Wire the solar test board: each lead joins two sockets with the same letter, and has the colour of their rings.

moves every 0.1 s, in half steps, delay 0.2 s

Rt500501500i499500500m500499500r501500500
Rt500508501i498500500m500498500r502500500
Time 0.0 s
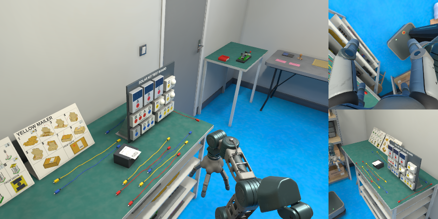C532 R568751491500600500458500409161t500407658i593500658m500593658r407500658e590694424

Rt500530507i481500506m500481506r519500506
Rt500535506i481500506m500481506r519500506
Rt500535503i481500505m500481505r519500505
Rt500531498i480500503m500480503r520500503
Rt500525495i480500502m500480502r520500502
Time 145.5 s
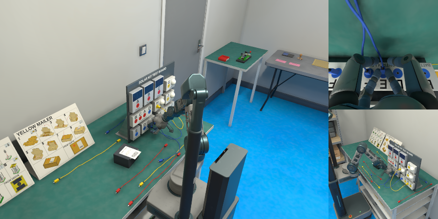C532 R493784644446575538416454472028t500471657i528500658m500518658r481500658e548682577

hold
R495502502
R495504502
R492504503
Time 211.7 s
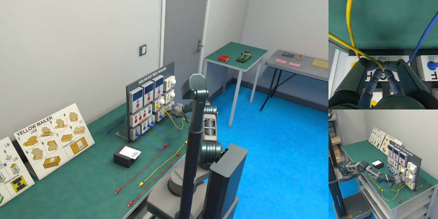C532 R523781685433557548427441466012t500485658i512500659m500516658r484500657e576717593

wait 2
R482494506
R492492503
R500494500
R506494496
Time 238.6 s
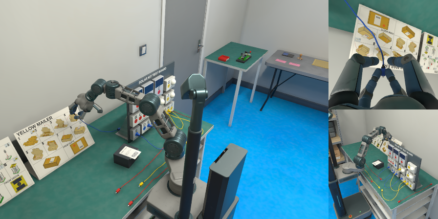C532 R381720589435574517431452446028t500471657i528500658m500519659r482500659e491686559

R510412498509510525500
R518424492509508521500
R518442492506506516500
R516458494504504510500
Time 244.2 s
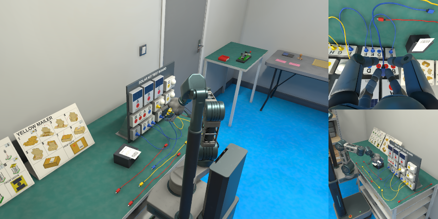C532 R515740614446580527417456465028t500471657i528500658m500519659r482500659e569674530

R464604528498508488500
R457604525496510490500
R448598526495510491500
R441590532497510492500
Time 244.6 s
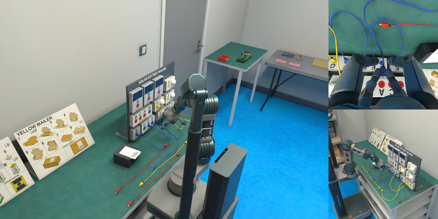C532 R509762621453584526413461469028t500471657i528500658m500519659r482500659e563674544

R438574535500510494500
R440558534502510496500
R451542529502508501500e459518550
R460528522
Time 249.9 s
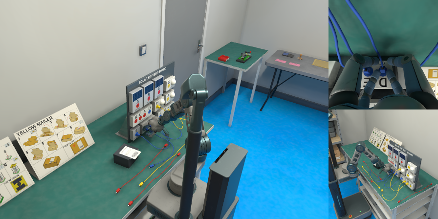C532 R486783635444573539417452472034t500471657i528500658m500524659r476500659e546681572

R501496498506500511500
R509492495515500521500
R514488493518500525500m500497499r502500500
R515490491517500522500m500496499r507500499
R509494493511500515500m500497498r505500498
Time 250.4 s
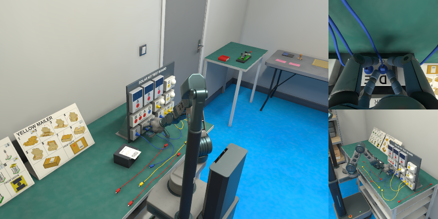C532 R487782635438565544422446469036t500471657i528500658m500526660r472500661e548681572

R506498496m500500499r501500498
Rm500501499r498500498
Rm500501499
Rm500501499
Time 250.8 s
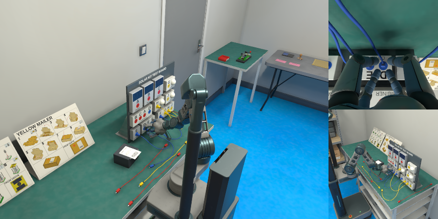C532 R488781633432556548427441465033t500471657i528500658m500523659r477500659e552683574

hold
Rt500509500i492500500m500492499r508500499
Rt500512501i492500501m500492500
Rt500513500i492500501
Ri492500500r503500500
Ri492500500
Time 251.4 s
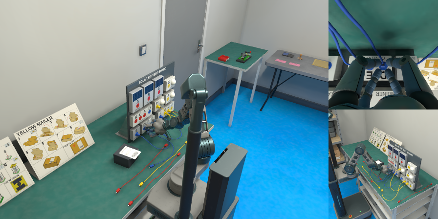C532 R488781633432556548427441465018t500481658i522500658m500518658r483500657e552684574

Rt500501500i491500499
Rt500501500i492500499
Rt500502500i491500498
Ri489500497
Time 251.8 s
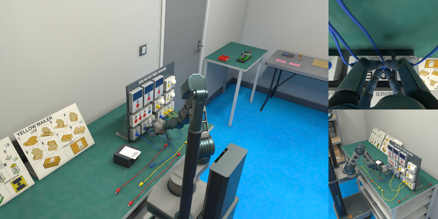C532 R488781633432556548427441465012t500485658i516500660m500516658r484500657e553683574

R499500502t500503499i487500495
Rt500504498i483500492
Rt500505497
hold
hold
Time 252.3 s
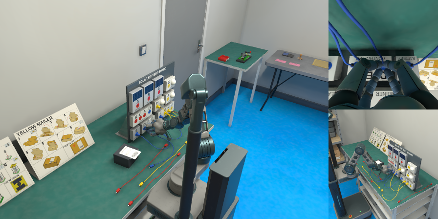C532 R489781633432556548427441465012t500486658i513500660m500516658r484500657e553683574

R497496501
R496494500
R493496501
R491498505
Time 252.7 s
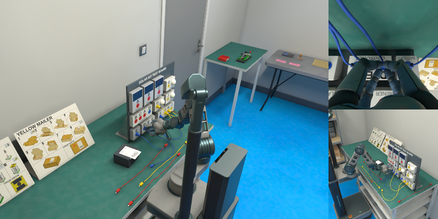C532 R489780633432556548427441465012t500486658i513500660m500516658r484500657e553683574

hold
R491498507
hold
hold
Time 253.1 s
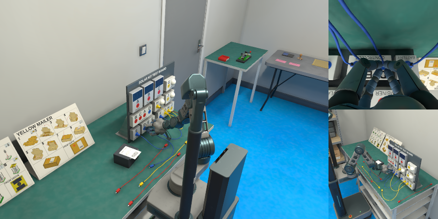C532 R488780633433557547427441465012t500486658i513500660m500516658r484500657e552683573

Rt500501500i496500497
Rt500502500
Rt500503499
R491500505t500505498i492500495
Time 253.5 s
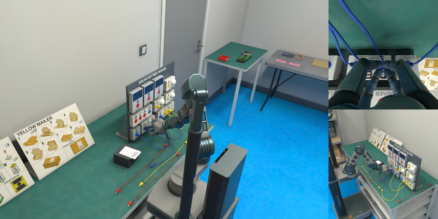C532 R488780633433557547427442466012t500485658i514500660m500516658r484500657e552683573

R491500507t500505498i488500494
R485500509t500506497i484500492
R482498512
R479496513
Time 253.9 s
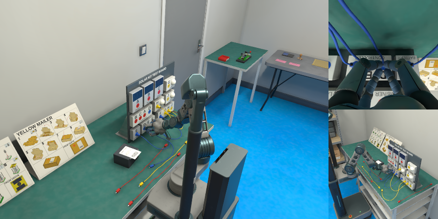C532 R488781634433557547426442466012t500486658i514500659m500516658r484500657e552683574

R477496514t500501500i493500498
Rt500502500i490500497
Ri488500496
Rt500505499i487500495
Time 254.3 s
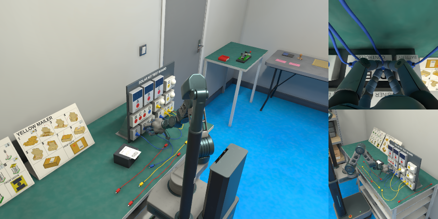C532 R487780634433557548426442466012t500485658i513500659m500516658r484500657e551683574

Rt500506498i485500493
Rt500507497i483500491
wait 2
R489498506
R495496502
R501498498
R507500494
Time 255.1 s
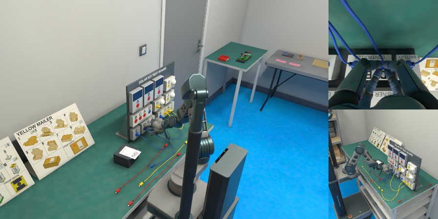C532 R487780634433557547426442466012t500486658i513500659m500516658r484500657e551683574

hold
R508500497t500501499i497500498
Rt500502498i496500497
Rt500503497i496500496
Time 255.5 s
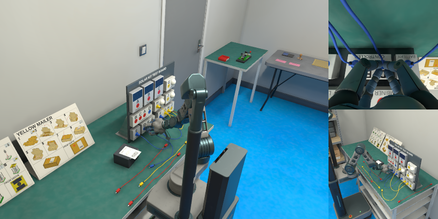C532 R487780634432556548427441465012t500485659i511500659m500516658r484500657e552683574

Rt500505496i494500496
Rt500505497
Rt500492499i508500500m500508499r492500499
R498500499t500489497
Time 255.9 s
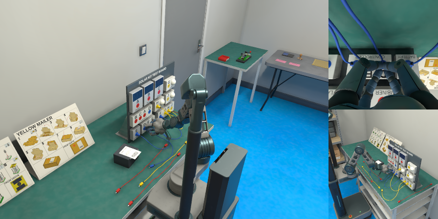C532 R488780633432556548427441465009t500488655i509500656m500516658r484500657e552683573

Rt500487499m500508499r492500499
Rt500489503i508500500m500509501r490500501
Rt500494504i508500500
Ri510500501
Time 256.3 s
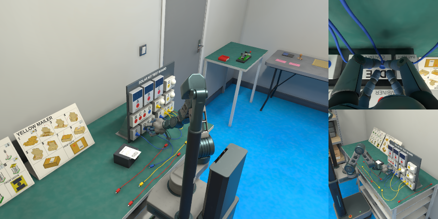C532 R488780633432556548427441465029t500476654i516500656m500524657r476500656e552683573

Ri508500501
hold
Rm500501500
hold
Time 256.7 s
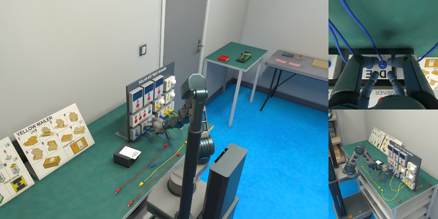C532 R488780633432556548427441465039t500472657i527500657m500530658r470500658e552683573

hold
R502504501
R504506502
hold
R501502498
hold
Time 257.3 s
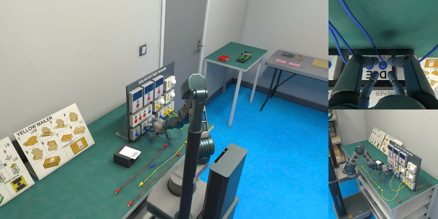C532 R488780634432556548427441465040t500472657i528500657m500530658r470500658e552683574

hold
R500500500
hold
Rt500511500i493500501m500491500r507500501
Rt500513501m500493501
Rt500512500i492500501m500492501r507500501
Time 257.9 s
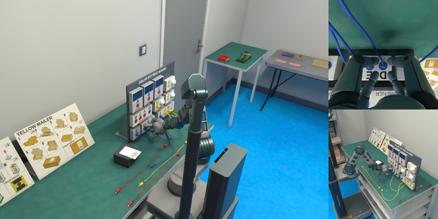C532 R488781633432556548427441465040t500472657i528500657m500530658r470500658e552683574

Ri492500500m500491499r509500499
Ri492500500r508500499
Ri492500500r506500499
Ri493500500
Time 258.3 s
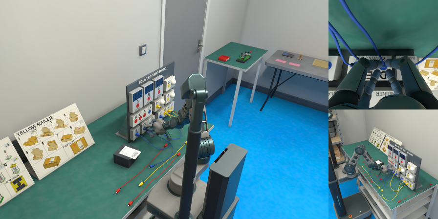C532 R488781633432556548427441465017t500485658i519500658m500521659r478500659e552683574

Ri494500499
Ri490500497
Ri486500494
Ri484500492
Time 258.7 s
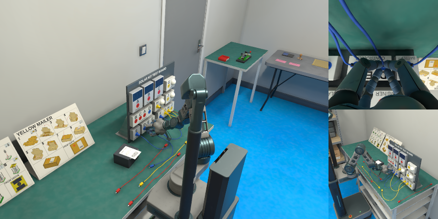C532 R488781633432556548427441465012t500485658i514500660m500516657r484500658e552683574

Rt500502499i483500491
hold
Rt500502499
R497498501t500503499
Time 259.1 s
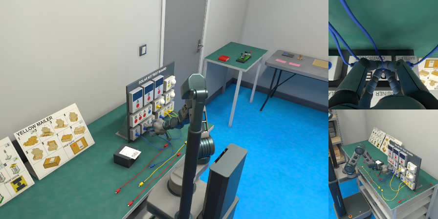C532 R488781633432556548427441465012t500486658i512500659m500516657r484500658e552683574

R497496501i485500492
R495498502t500503500i486500492
R492498503
R491498505
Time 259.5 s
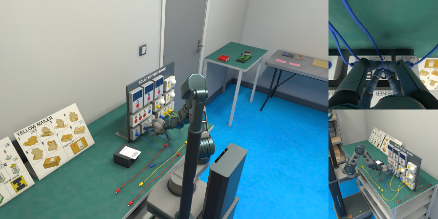C532 R488780633432556548427441465011t500486657i511500659m500516657r484500658e552683574

R491498507t500500499i497500497
Ri496500496
Rt500501498i494500496
Rt500502498i490500495
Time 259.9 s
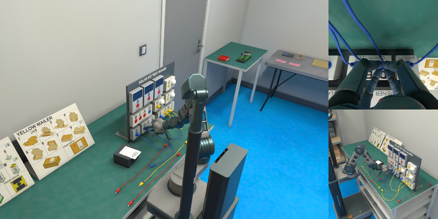C532 R488780633433557548427441466012t500486658i512500659m500516657r484500658e552683574

Rt500504498i487500494
R494500504t500505499i487500495
R492500503
R489502506
R484502508t500502500i496500498
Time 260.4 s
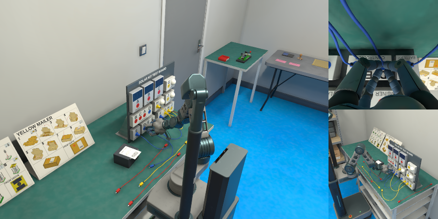C532 R488780634433556548427441466012t500485657i512500658m500516657r484500658e552683574

R480498511t500503500i494500497
R478498512t500504499i491500496
R478500510t500507497i488500494
Rt500510495i486500493
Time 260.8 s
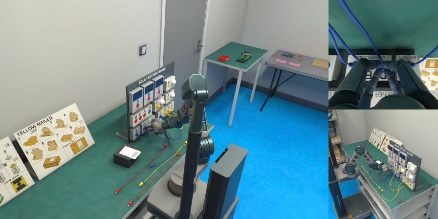C532 R487781634433557548426442466014t500483659i513500659m500516657r484500658e551683574

Rt500512493
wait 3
R491496505
R497494501
R503494497
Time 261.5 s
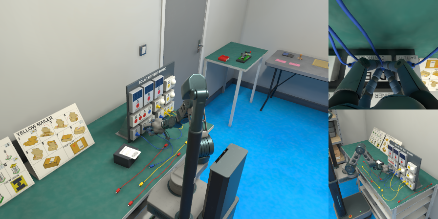C532 R486781634433557547426442466014t500484658i512500658m500516657r484500658e550683575

R509494495
R509498495
hold
hold
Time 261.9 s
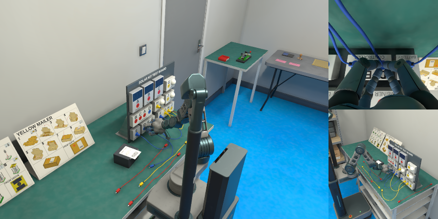C532 R487780634432556548427441465013t500484658i512500658m500516657r484500658e552683574

R508498497t500490500i508500500m500508499r492500499
Rt500489497
R508500497t500490497i508500500m500508499r492500499
Rt500490500i508500500m500509501r491500501
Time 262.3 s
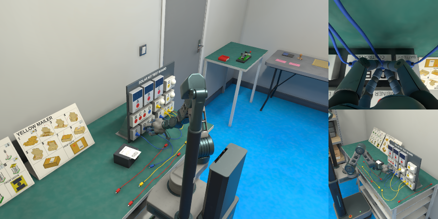C532 R487780634432556548427441465016t500483658i513500658m500518657r482500657e552683574

R496502498t500496502i508500499
Rt500499502i508500500
Rt500502501i505500500
Ri503500500
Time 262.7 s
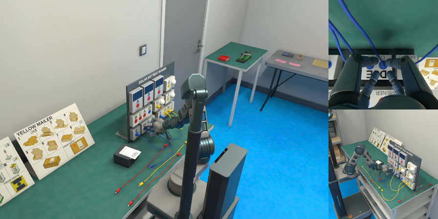C532 R488780634432556548427441465040t500470657i523500658m500528657r472500657e552683574

Rr499500500
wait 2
R512486492500484500500
R521472481499468497500
R528468470498462495500
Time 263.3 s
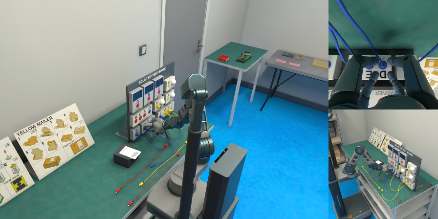C532 R488780633432556548427441465040t500471658i528500658m500530657r470500658e552683574

R521476461495462491500
R512486451493464486500
R509494443493466480500
R502504438493470475500
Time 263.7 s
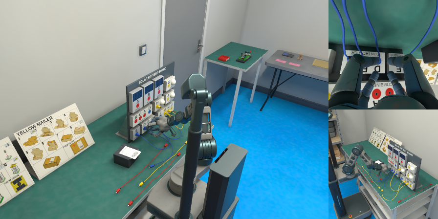C532 R492775627425559530435443450040t500472658i528500658m500530658r469500658e561682571

R497512434495474472500
R497514436495474470500
R499510439497474471500
R505506446497474471500
